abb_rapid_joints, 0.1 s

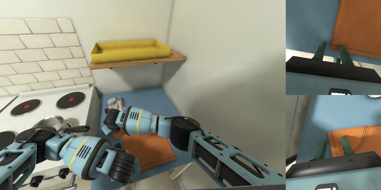R joints 82 -10 -88 64 52 -68 33, 486 171 829, 25 24 -94, 70 -71 1, 45. L joints 80 23 -103 128 48 -93 120, 274 62 822, 14 3 -99, 21 -98 0, 42. Torso joints 469. Base. Head -3 40. Camera 157 -4 1398, 76 -4 -65, -5 -100 0
T_ROB_R: MoveAbsJ [81.5,-9.9,-87.5,64.2,52.3,-68.0,32.5], vmax, fine, tool0;
T_ROB_R: g_MoveTo 45.0;
T_ROB_L: MoveAbsJ [80.0,22.9,-102.6,127.8,47.9,-92.6,120.5], vmax, fine, tool0;
T_ROB_L: g_MoveTo 41.8;
Set_torso [469.3];
Set_base [0.0,0.0,0.0];
Set_head [-2.8,40.2];

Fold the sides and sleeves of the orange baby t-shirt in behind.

T_ROB_R: MoveAbsJ [81.2,-10.0,-87.7,63.9,52.1,-67.6,32.5], vmax, fine, tool0;
T_ROB_L: MoveAbsJ [79.7,22.4,-103.4,127.7,46.4,-93.3,121.1], vmax, fine, tool0;
Set_base [-0.1,0.0,0.0];
